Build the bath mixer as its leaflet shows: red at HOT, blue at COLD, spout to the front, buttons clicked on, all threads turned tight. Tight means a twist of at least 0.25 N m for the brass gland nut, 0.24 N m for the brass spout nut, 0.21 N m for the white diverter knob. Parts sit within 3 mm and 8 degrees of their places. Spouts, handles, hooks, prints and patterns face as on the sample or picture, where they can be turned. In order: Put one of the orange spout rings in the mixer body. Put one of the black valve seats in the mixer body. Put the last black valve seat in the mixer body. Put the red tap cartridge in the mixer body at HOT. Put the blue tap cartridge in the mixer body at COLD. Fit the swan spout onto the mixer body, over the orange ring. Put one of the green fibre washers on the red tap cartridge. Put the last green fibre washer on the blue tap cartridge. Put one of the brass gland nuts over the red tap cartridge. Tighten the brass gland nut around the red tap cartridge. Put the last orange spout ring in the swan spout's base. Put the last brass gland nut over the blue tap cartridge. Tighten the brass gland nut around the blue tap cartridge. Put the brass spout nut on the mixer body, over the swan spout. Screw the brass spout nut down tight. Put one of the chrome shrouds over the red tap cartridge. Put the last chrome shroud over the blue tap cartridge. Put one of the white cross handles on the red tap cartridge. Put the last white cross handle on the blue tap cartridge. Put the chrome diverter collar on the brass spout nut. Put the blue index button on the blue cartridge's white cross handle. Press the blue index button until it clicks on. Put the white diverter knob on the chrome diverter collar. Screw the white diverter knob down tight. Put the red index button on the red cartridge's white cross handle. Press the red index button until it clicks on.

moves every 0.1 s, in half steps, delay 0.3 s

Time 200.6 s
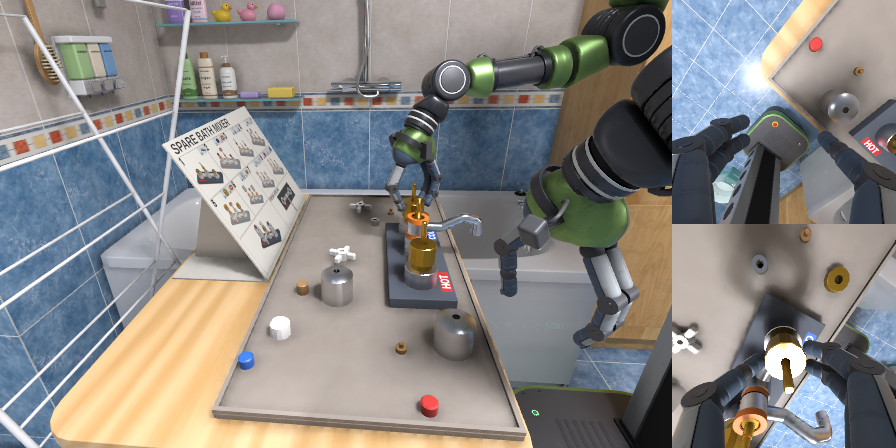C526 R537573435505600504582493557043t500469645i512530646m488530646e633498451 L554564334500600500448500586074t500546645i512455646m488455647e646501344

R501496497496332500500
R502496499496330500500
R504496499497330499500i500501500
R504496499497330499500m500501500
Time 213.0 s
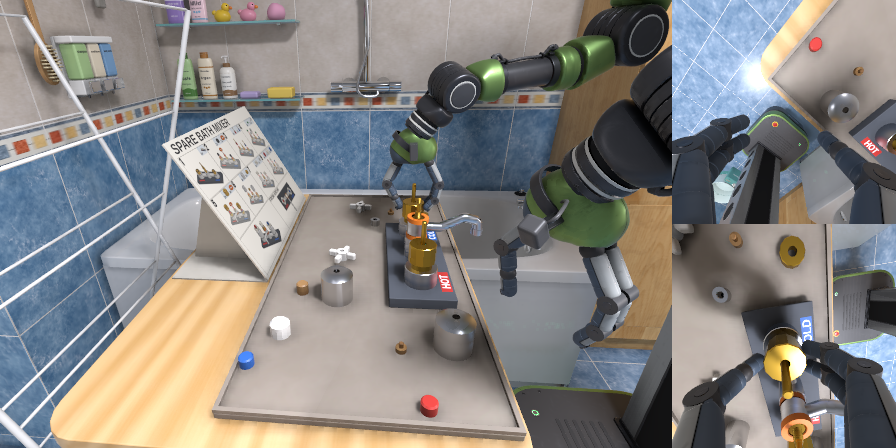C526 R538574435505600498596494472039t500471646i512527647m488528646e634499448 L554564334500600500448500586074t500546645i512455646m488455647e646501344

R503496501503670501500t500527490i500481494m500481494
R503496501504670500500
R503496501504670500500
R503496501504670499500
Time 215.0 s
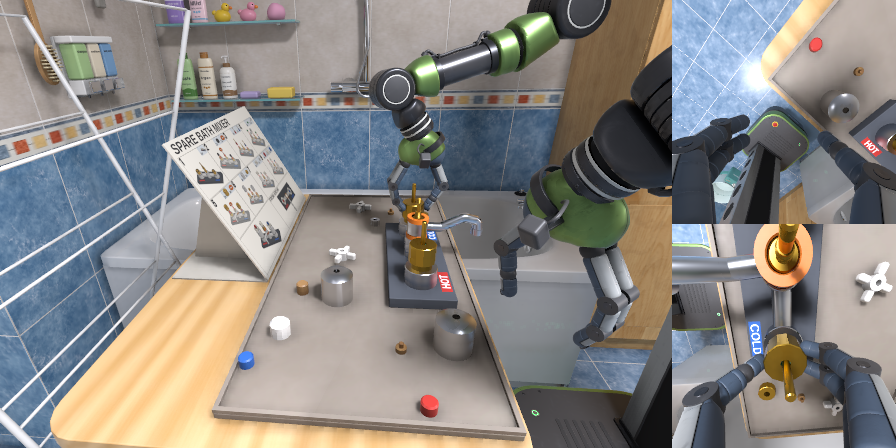C526 R538575435494600502400494501035t500473644i512526646m488526646e604486445 L554564334500600500448500586074t500546645i512455646m488455647e646501344

R501494502495536498500
R501494502496542500500
R503496501497544499500
R503496501498544501500
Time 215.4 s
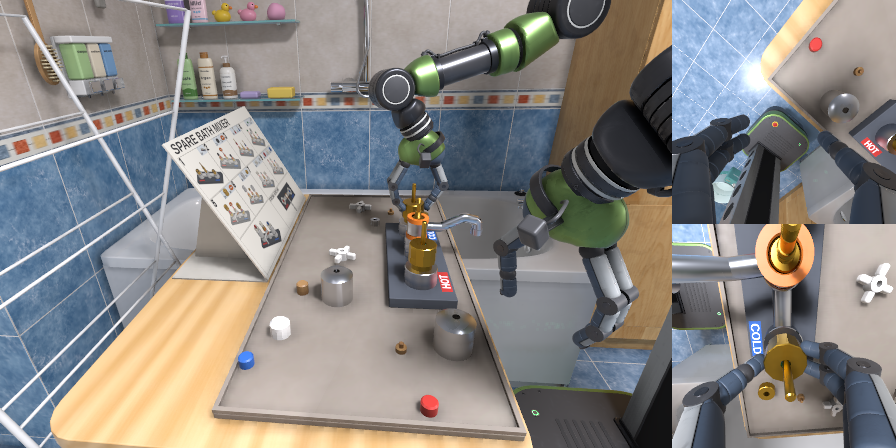C526 R538575435495600501400495507036t500473644i512526646m488526646e604486446 L554564334500600500448500586074t500546645i512455646m488455647e646501344

R503496501498534501500
hold
hold
hold
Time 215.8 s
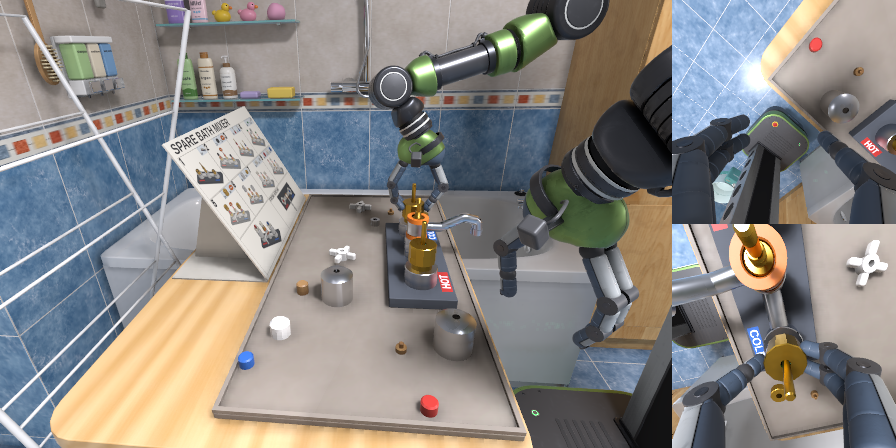C526 R538575435495600501404495528036t500473644i512526646m488526646e605487447 L554564334500600500448500586074t500546645i512455646m488455647e646501344

Rt500525491i500479494m500480494
hold
Rt500519494i500484496m500484496 L501496504
Rt500507499i500494499m500495499 L491492514500492500500
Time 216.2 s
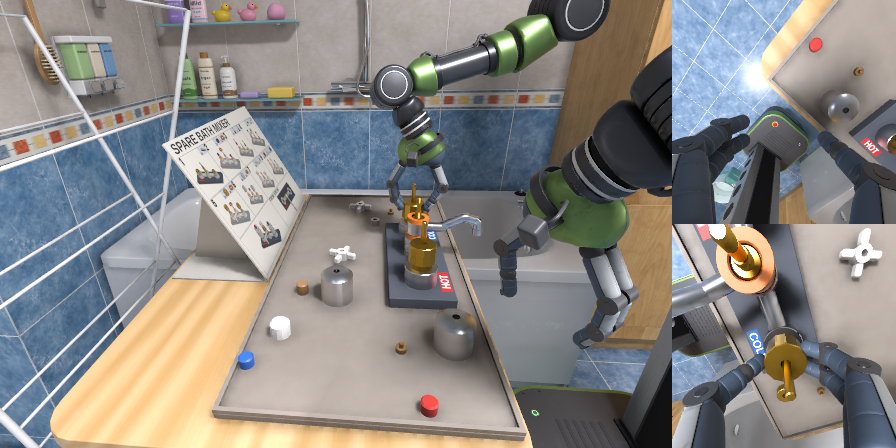C526 R538575435495600502406494533036t500473645i512526646m488526646e605487448 L554564334500600500448500586074t500546645i512455646m488455647e646501344

R503498501t500499500i500501500m500501500 L479486529500484500500
Rt500498500i500502500m500502500 L461492554500474500500
R501498502t500497500i500503500m500503500 L444504573500466500500
R503486501497502510500t500497500i500503500m500504500 L431522589501460502500
R504472505495502521500t500492500i500508499m500507500 L428540592499458503500
R511456517493506531500 L438554578499462503500
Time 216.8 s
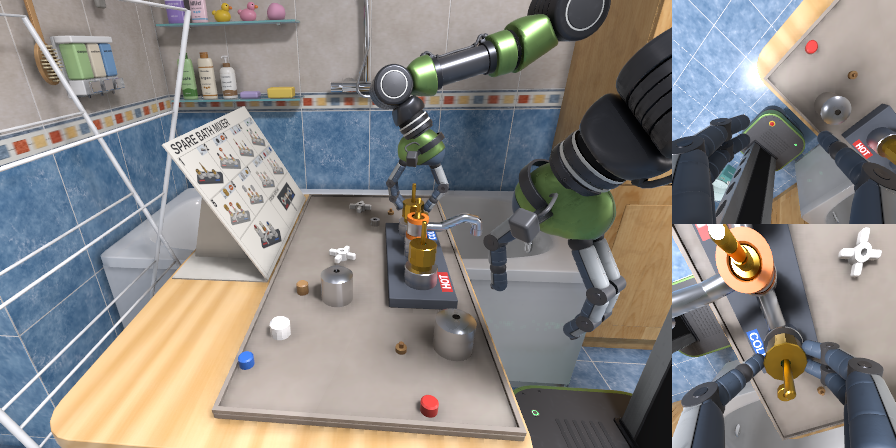C526 R538574435495600502406495534041t500471645i512529647m488529646e605487448 L550563339501600500441500581074t500546645i512455646m488455647e644501343

R521450537492512535500i500505500 L456562560501470502500
R536470576495524526500m500502500 L475558535
R547504612496532512500 L488548520
R553542634496538495500 L497530508
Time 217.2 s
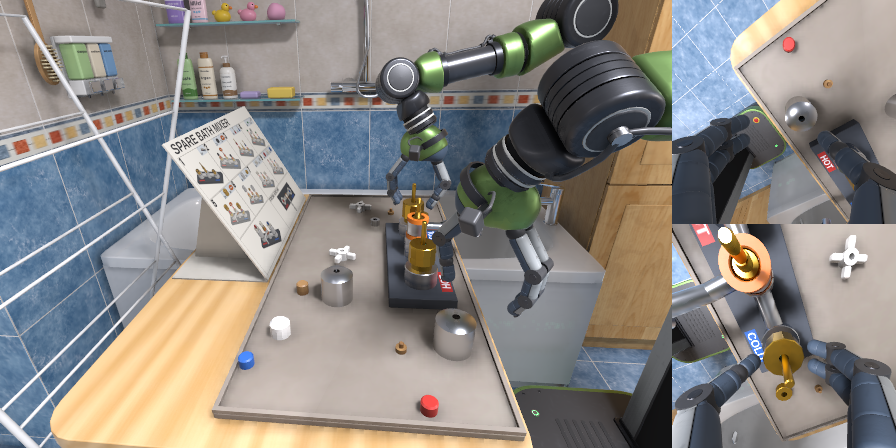C526 R538571436485599499408486536055t500464645i512536646m488535646e617493450 L540569351501600499426501567074t500546645i512455646m488455647e638501343

R550568637497538482500
R540576609496532467500 L500506500
R527570575498524460500
R514558542497514465500
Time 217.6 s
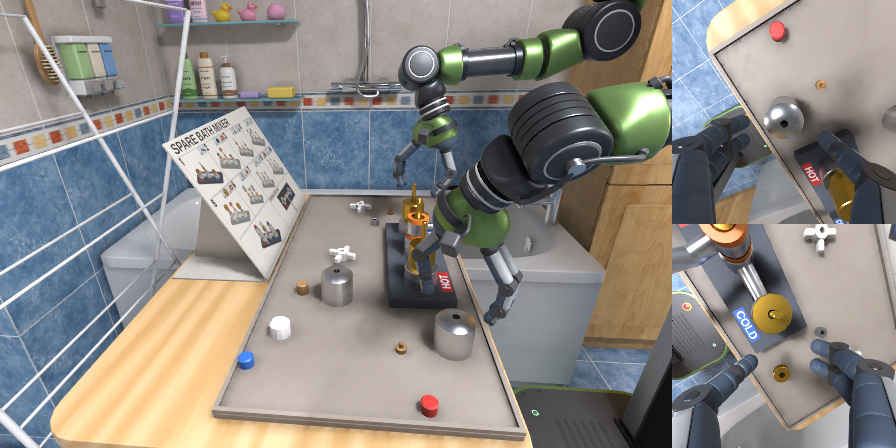C526 R544571452479598500415482550057t500463645i512537647m488536646e626497455 L538577355500600500422500563074t500546645i512455646m488455647e635501343

R510546520
R507530506
hold
hold
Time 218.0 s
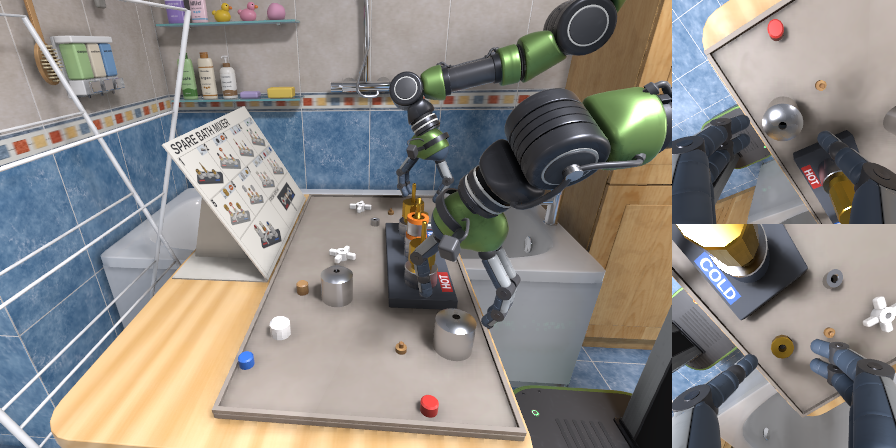C526 R549582464497600499420498561057t500463645i512537647m488536646e613492460 L537577355500600500422500563074t500546645i512455646m488455647e635501343

hold
hold
hold
hold
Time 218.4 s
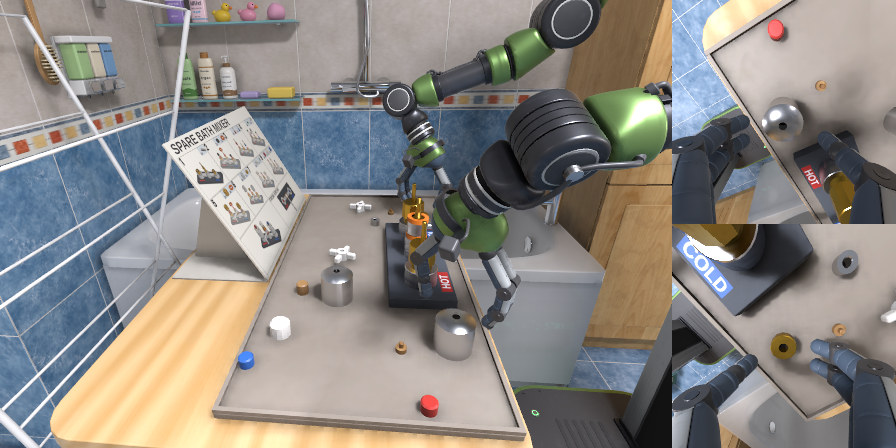C526 R549585464500600499421500561057t500463645i512537647m488536646e611491460 L538577355500600500422500563074t500546645i512455646m488455647e635501343

hold
R502498499
hold
hold
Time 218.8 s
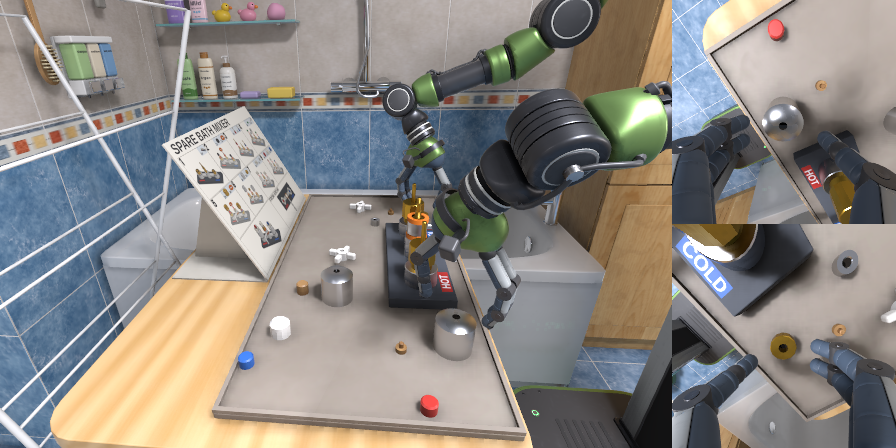C526 R549585464500600499421500561057t500463645i512537647m488536646e611490460 L537577355500600500422500563074t500546645i512455646m488455647e635501343

R503510497500502500500t500505500i500495500m500495500
R504522494502506499500
R504534494i500495500m500495500
R503538497t500504500i500495500m500495500
R504532499t500504500i500495500m500495500
R504524499t500504500i500495500m500495500
